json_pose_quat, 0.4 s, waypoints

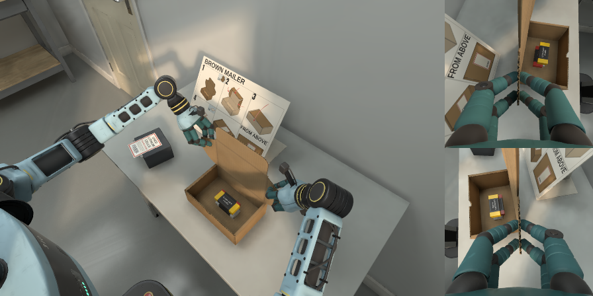R 609 -161 177, 11 60 -79, 98 -17 0, 0, tips 19 -5 130, 19 7 131, -19 8 130, -19 -4 130. L 607 126 178, 11 -60 -79, -98 -18 0, 0, tips 19 6 130, 19 -6 131, -19 -6 131, -19 5 130. Base. Camera 259 -343 852, 42 47 -77, 71 -71 -5
{"right": {"position": [0.609, -0.161, 0.177], "rotation": [0.209, -0.725, -0.607, -0.248], "gripper": 0.000, "thumb": [0.019, -0.005, 0.130], "index": [0.019, 0.007, 0.131], "middle": [-0.019, 0.008, 0.130], "ring": [-0.019, -0.004, 0.130]}, "left": {"position": [0.607, 0.126, 0.178], "rotation": [0.206, 0.726, -0.607, 0.249], "gripper": 0.000, "thumb": [0.019, 0.006, 0.130], "index": [0.019, -0.006, 0.131], "middle": [-0.019, -0.006, 0.131], "ring": [-0.019, 0.005, 0.130]}, "base": [0.000, 0.000, 0.000]}

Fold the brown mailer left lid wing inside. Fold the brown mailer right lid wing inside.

{"right": {"position": [0.596, -0.158, 0.177], "rotation": [0.160, -0.823, -0.468, -0.281], "thumb": [0.019, 0.024, 0.108], "index": [0.019, -0.036, 0.092], "middle": [-0.019, -0.033, 0.093], "ring": [-0.019, 0.036, 0.092]}, "left": {"position": [0.594, 0.122, 0.178], "rotation": [0.163, 0.822, -0.466, 0.283], "thumb": [0.019, -0.023, 0.109], "index": [0.019, 0.034, 0.094], "middle": [-0.019, 0.035, 0.093], "ring": [-0.019, -0.034, 0.094]}}
